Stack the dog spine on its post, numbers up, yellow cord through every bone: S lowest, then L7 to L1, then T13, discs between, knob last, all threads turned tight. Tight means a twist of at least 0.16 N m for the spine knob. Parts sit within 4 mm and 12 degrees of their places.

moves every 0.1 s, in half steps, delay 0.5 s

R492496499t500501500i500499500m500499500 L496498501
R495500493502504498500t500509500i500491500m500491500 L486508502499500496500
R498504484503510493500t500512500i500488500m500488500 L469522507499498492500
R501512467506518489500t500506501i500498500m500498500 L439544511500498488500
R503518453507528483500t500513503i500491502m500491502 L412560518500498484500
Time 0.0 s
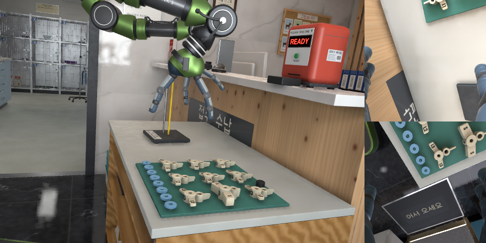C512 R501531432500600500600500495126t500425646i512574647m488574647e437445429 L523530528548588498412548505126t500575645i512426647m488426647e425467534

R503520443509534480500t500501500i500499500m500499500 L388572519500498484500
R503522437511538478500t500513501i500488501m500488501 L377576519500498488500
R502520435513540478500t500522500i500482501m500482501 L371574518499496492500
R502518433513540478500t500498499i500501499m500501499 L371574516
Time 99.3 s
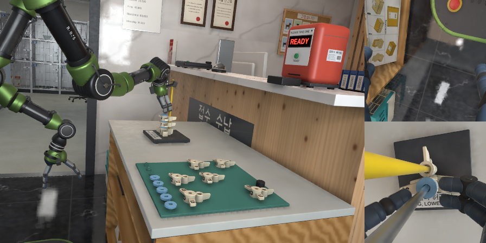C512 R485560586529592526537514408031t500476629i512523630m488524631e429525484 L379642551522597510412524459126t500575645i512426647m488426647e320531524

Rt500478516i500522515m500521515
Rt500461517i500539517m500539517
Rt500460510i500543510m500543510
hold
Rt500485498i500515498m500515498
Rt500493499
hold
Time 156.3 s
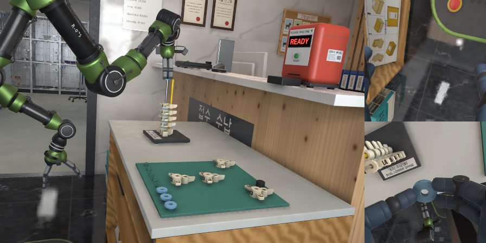C512 R485520555508600504513503401017t500482628i512515630m488518630e439521483 L379642551522597510412524459126t500575645i512426647m488426647e320531524

R497496547502492498500
R498496527
R500498510
hold
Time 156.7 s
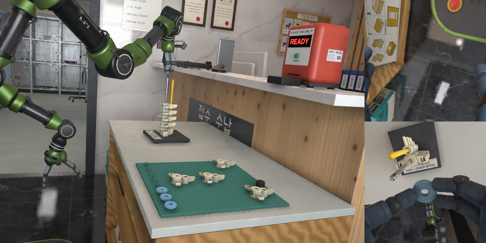C512 R484514578508600505528503404017t500482628i512515630m488518630e442508498 L379642551522597510412524459126t500575645i512426647m488426647e320531524

R500500498502500500500i500499500m500496498
hold
hold
hold
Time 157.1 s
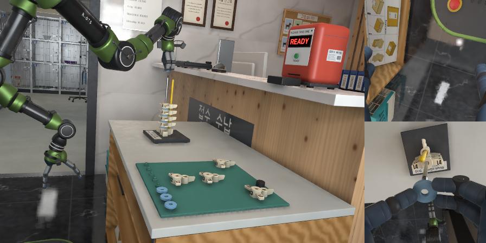C512 R484514586509599506532503405017t500482628i512515630m488518630e443501503 L379642551522597510412524459126t500575645i512426647m488426647e320531524

hold
R497496496
R497496494
hold
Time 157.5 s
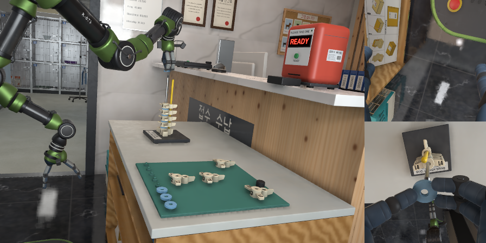C512 R484514587509599507532504405017t500482629i512515630m488518630e443501504 L379642551522597510412524459126t500575645i512426647m488426647e320531524

hold
R499498496
hold
hold
R506508497
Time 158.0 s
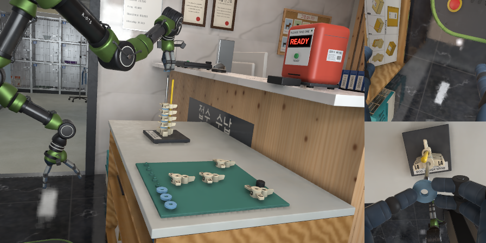C512 R484513586509599507532504405017t500482629i512515630m488518630e443501504 L379642551522597510412524458126t500575645i512426647m488426647e320531524

R510520498
R510526498
R504528499
R500530498504500497500
R497536496505498493500
R497540496510498486500
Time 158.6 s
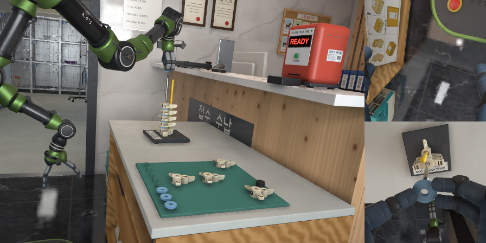C512 R484514586509599507532504405017t500482629i512515630m488518630e443501503 L379642551522597510412524459126t500575645i512426647m488426647e320531524

R497544496515498481500
R497546496519498479500
R497546494521498479500
R497548494521496479500
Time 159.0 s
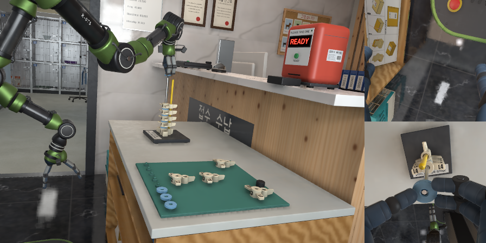C512 R485519587509599507532504405017t500482629i512515630m488518630e442503502 L379642551522597510412524459126t500575645i512426647m488426647e320531524

R497552494519496479500
R497570496514498484500
R498588498
R498590498
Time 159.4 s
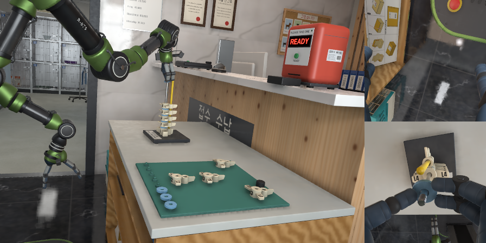C512 R485526587518597515534508406017t500482629i512515630m488518630e438510498 L379642551522597510412524459126t500575645i512426647m488426647e320531524

R497578496
R497556496
R497536496m500498499
R498520498t500501500m500499500
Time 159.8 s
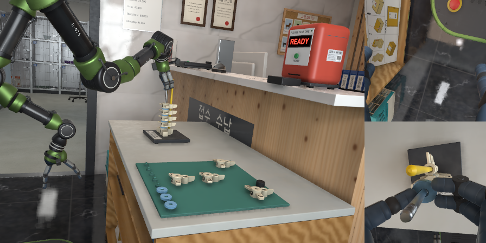C512 R485536586528593525537514408017t500482629i512515630m488518630e433519491 L379642551522597510412524459126t500575645i512426647m488426647e320531524

Rt500499500i500501500m500501500
Rt500498500i500502500m500502500
Rt500496500i500504500m500504500
Rt500495500i500508500m500505500
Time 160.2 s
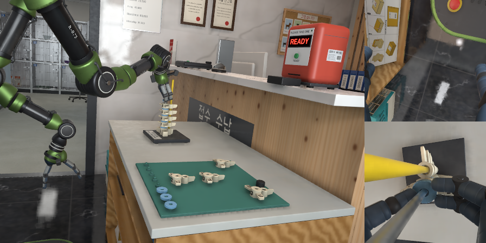C512 R485548586529592525537514408017t500482629i512515630m488518630e430523487 L379642551522597510412524459126t500575645i512426647m488426647e320531524

Rt500495500
hold
R500496498
R500490498
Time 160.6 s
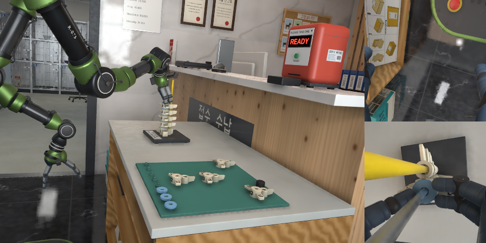C512 R485550587529592526537514408019t500481629i512516630m488519630e430523486 L379642551522597510412524459126t500575645i512426647m488426647e320531524

R500482498
R499474496
R499470496
R500476498
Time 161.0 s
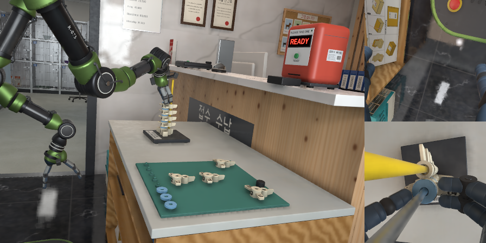C512 R485550587529592526537514408030t500476629i512523630m488523630e430523486 L379642551522597510412524459126t500575645i512426647m488426647e320531524

hold
hold
hold
hold
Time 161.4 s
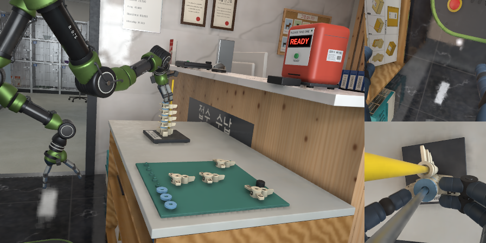C512 R485547586529592526537514408031t500476629i512523630m488523630e430523487 L379642551522597510412524459126t500575645i512426647m488426647e320531524

Rt500498503i500502502m500502502
Rt500487512i500512511m500513511
Rt500469518i500531517m500531517
Rt500457514i500539515m500539515
Rt500463506i500534507m500534507
Rm500520501
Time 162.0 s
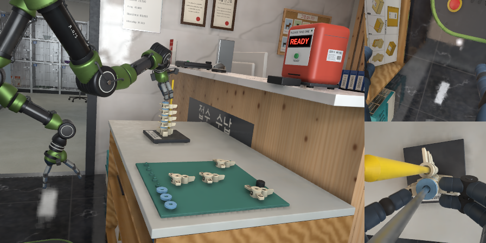C512 R485545587529592526537514408031t500476629i512523630m488523630e431522487 L379642551522597510412524459126t500575645i512426647m488426647e320531524

Rt500490498i500512498m500512498
hold
Rm500504499
R487494492
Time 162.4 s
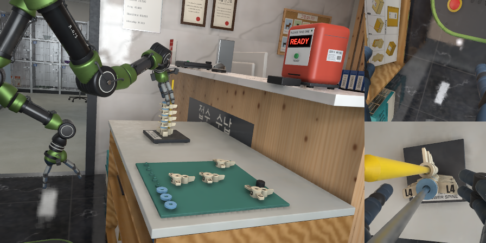C512 R485545587529592526537514408099t500441647i512557648m488556648e431522487 L379642551522597510412524459126t500575645i512426647m488426647e320531524

R467488483i500501500
R450482461t500509500i500491500m500491500
R439480432500500498500t500512500i500488500m500488500
R460488407499500494500t500512500i500488500m500488500
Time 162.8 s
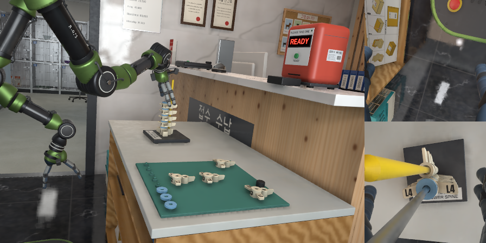C512 R485545587529592526537514408126t500425645i512573647m488572647e431522487 L379642551522597510412524459126t500575645i512426647m488426647e320531524

R499504389498500490500t500511500i500489500m500489500
R540516381498500488500t500503500i500498500m500498500
R566526377498500488500t500513501i500490501m500490501
R574528375498500488500t500504500i500496500m500496500
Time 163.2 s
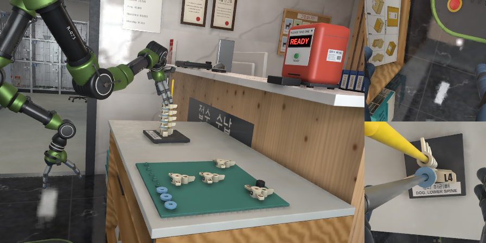C512 R480543583529592526537514408123t500429646i512569647m488569647e428524485 L379642551522597510412524459126t500575645i512426647m488426647e320531524

R576530375498500488500
R574528377498500486500t500506500i500496500m500496500
R574528377498500486500t500517499i500487500m500488500
R574528377498500486500t500504500i500497500m500497500
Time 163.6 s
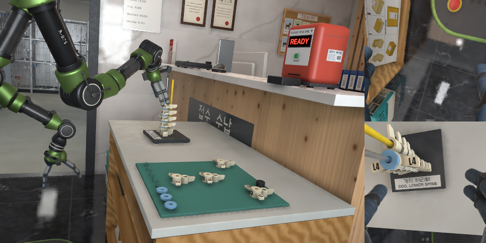C512 R481544566534591525538512408101t500440646i512558647m488558647e423532474 L379642551522597510412524459126t500575645i512426647m488426647e320531524

R574530377498500486500t500494499i500504499m500503499
R574530377498500486500
R574528377498500486500
R574528377498500488500t500497500i500502500
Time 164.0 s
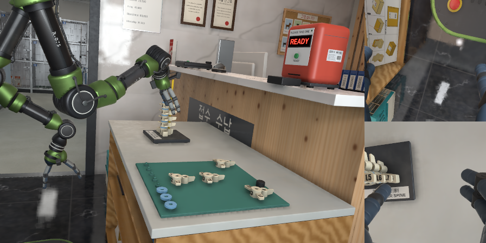C512 R493549547540588525539509408087t500448646i512552647m488553647e422536463 L379642551522597510412524459126t500575645i512426647m488426647e320531524

R576528377498500488500
R576530377498500486500
R574530377498500486500
R574530377498502486500
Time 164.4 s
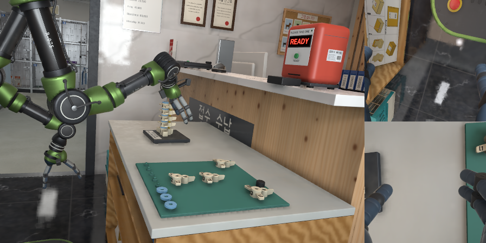C512 R506554528546585525540505408088t500447645i512553647m488552646e420538454 L379642551522597510412524459126t500575645i512426647m488426647e320531524

R574530377498502486500
R574528377498502486500
R575528379498500486500
R574528377498500486500
